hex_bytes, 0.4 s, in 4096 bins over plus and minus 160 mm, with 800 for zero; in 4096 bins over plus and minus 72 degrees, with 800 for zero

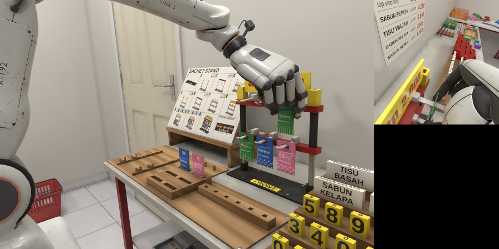R 243 136 688, 31 92 25, 59 2 -81, 27, tips 22 34 176, 22 100 178, 9 64 89, -15 61 79, -31 59 72. Base. Camera 376, -1 22 97, 100 7 0

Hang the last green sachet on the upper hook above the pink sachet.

825800815800800800E8C800800800800800800800800800800800800800800800800800800
